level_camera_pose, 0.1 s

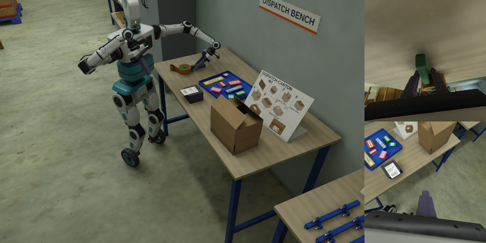R -241 874 1541, 39 91 -16, -38 0 -93, 0. L 74 1191 2174, -70 71 -12, 17 0 -98, 39. Base. Camera 2074, -2 64 77, 100 3 0
R440718635539591484462500407000 L518798793430571488517500402039 B500500500

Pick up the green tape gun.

L519798794430571488518500402000
